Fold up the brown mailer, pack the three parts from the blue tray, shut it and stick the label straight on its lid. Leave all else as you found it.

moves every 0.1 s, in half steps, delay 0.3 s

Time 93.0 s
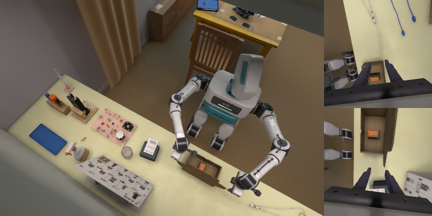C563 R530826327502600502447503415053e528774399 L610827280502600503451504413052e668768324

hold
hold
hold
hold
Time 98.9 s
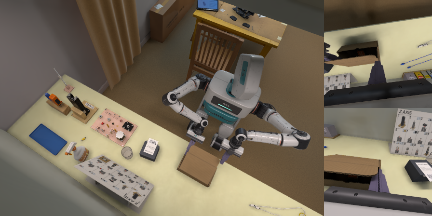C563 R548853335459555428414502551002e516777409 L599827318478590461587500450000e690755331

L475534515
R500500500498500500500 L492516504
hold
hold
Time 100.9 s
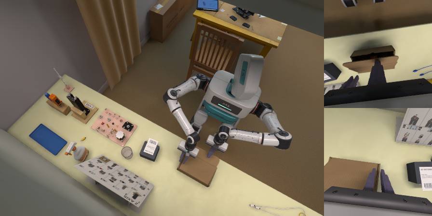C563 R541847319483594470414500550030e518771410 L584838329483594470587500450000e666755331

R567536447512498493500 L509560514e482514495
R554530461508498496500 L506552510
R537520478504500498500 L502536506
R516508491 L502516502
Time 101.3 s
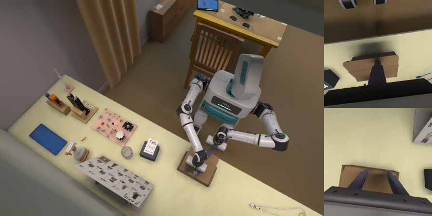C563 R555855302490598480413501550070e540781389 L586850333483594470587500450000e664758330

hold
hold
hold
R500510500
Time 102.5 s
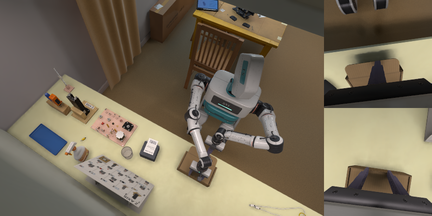C563 R561860298491598483413500549070e553789383 L589863339486596475587500450000e659764328

L506550508529500485500
L500532494521500487500e486532495
L487502479512500491500
L480476469
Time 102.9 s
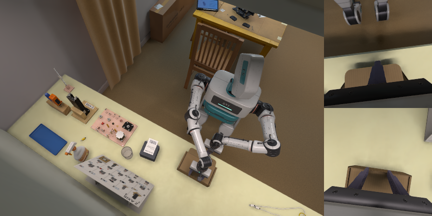C563 R561860298491598483413500549070e553789383 L590870341495600492587500451000e658771325

L476460461500500502500
L474450457
L476448461
L480456467
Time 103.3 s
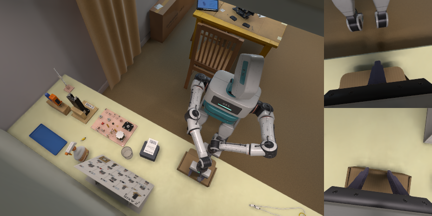C563 R561860297490598481413500549070e553789383 L589871339502600501587499450000e656775324

L482468469
R504534508506500498500 L480480469492500504500
L480490469488500509500
L485496471483500511500e506478506
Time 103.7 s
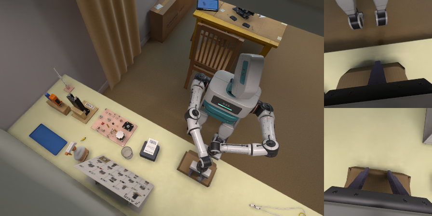C563 R561859297490598481413501549070e553788383 L586862333501600501587500450000e657773325

L489502477477498513500
L493510484479498511500
L496516490486500509500
L498512494492500504500
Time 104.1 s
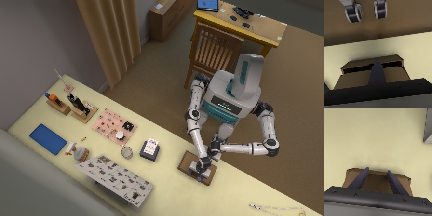C563 R560861297490598482413500549070e553789383 L583860328495600491587500450000e657771325

hold
hold
R509478512
R509440524
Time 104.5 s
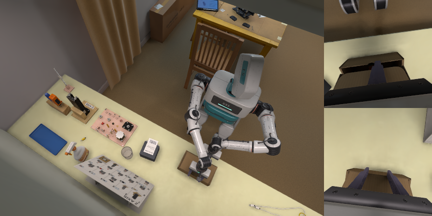C563 R560861297490598482413500549070e553789383 L582861327490598482587500451000e658768326

R519426553512500493500
R522448575519500489500
R519492559516500491500
R511526529 L500510498500500500500
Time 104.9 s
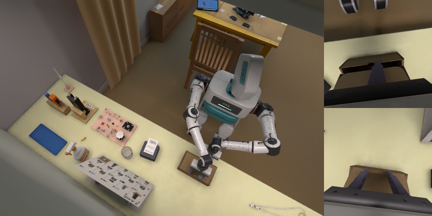C563 R562852301491598484413500549070e550785384 L582861327490598482587500451000e658768326

R506542510
R504552508504500498500 L500506496
R502546504 L500494496
R498520498 L506478502
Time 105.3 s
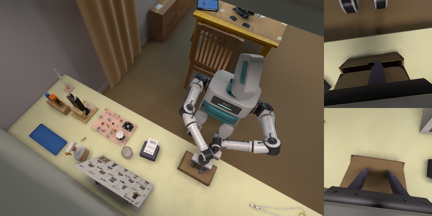C563 R565850311495599491413500549070e543780388 L582861327490598482587500451000e658768326

R502514504 L529460525
R504522506 L552458543
R504530504 L540476534
R502530504 L515492511e510486503
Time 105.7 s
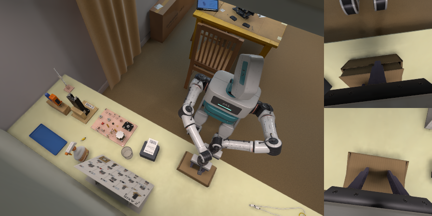C563 R565856312496600492413500550070e542783388 L584858328490598482587500451000e659767326

R502526502
R502518502
R502516502
hold
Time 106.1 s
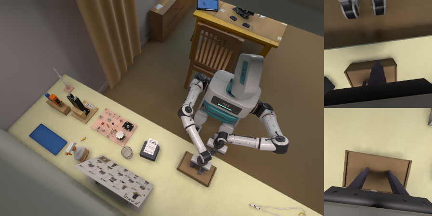C563 R565861312496600492413500549070e542785388 L590854334490598482587500451000e665762327

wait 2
R494494508494490490500
R485470517485482479500
R464452534476482469500
R445448553472484461500 L500498500
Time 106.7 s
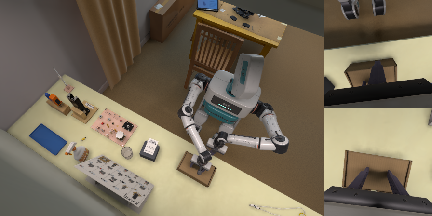C563 R565861312496600492413500549070e542785387 L590854334490598482587500451000e665762327

R425464570474494457500 L501492490502500500500
R414482582476506455463 L503486478504500498500
R410494587476516455500 L508484460506500496500
R408498587476524457500 L509484445508500496500
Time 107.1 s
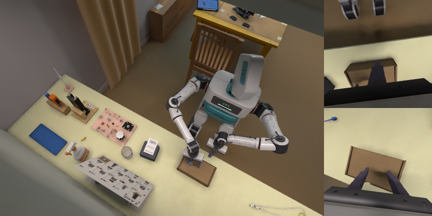C563 R558853320518596477410526536070e518784405 L590854334490598482587500451000e665762327

R408498587474532457500e469546676 L511486433508500496500
R406498589474540457500e493536679 L514488427508500494500
R404498591472548459500e515520673 L514488425508500494500
R406500589470552463500 L512488427508500496500
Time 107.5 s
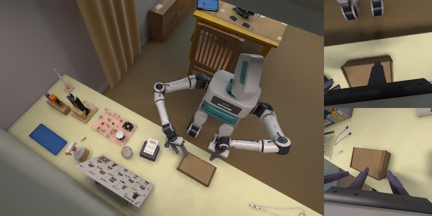C563 R538850338544579456429560536064e498796442 L592850325492599487587500451000e669764326

R416500576474550469500 L511488437506500496500
R427500564479546475500 L509492447504500496500
R433500557481544477500 L508492452504502498500
R431506556483544481500 L508492454504500498500
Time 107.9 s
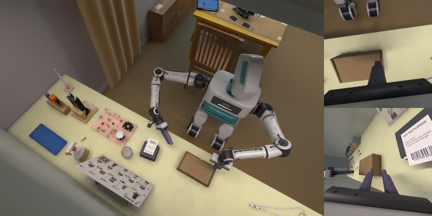C563 R518850357543551426465585539033e499800480 L595847309496600494587500451000e671768324

R428512550485544483500 L508494456504500496500
R434516541487540485500 L506494460504500496500e480506501
R443516529491532488500 L504496466e484504501
R461514516496522492500 L503496476502500500500e490502501
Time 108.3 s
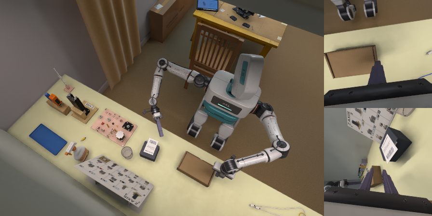C563 R502850371521533408493594533033e507796498 L597845298498600498587500450000e669770323

R480508505498510498500e500508504
Re500506504
hold
hold
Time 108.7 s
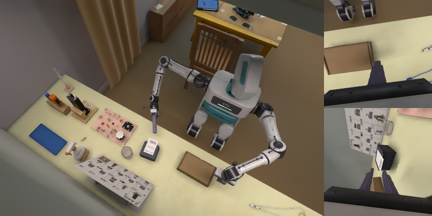C563 R490854378501526404510596526033e510795502 L598844291500600501587500450000e666772323

R495512480
R490524460
R489522448
R489514448
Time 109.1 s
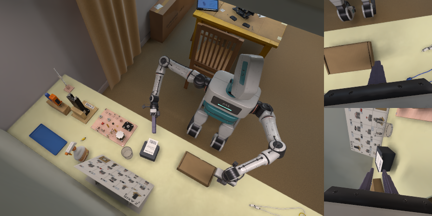C563 R489854378500526403510596526033e510796502 L598844291500600501587501450000e666772323

R492508460500500500500
R495506474
R497502488
hold
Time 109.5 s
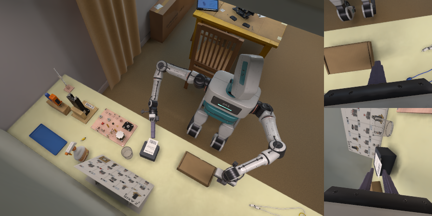C563 R487859368500526403509596526033e504800493 L598844291500600501587500450000e666772323

hold
R500500500500500500467
hold
hold
hold
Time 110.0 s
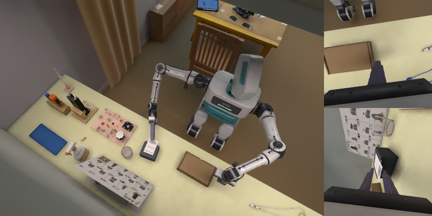C563 R486859364500526403510596526033e503801490 L598844291500600501587501450000e666772323

hold
hold
hold
hold
hold
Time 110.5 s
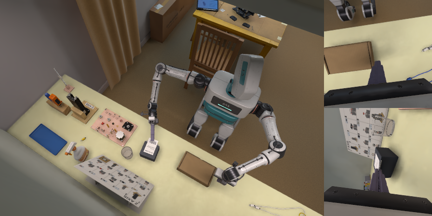C563 R486859364500526403510596526000e503801490 L598844291500600501587501450000e666772323

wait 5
Re502502500
Re502502502
Re504510506 Le500500498
hold
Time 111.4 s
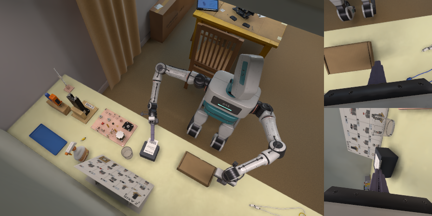C563 R486859364500526403510596526000e503801490 L598844291500600501587501450000e666772323

hold
Re504510506 Le500500498
hold
hold
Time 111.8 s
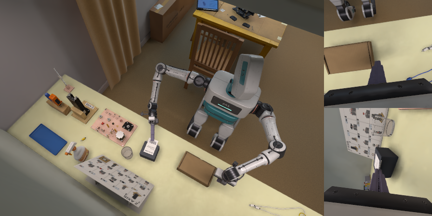C563 R486859364500526403510596526000e503802490 L598844291500600501587501450000e666772323

Re504508504
hold
Re504510504
hold
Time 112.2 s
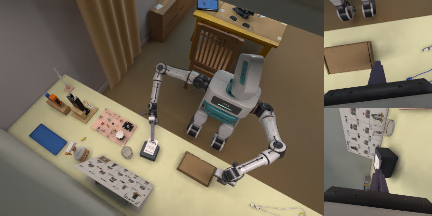C563 R486859364500526403510596526000e504803491 L598844291500600501587500450000e666772323

Re504510506
Re506516508
hold
Re506514508
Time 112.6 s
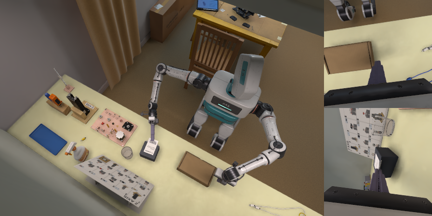C563 R486859364500526403510596526000e505805492 L598844291500600501587501450000e666772323

hold
Re506516506
Re508520508
Re508522506
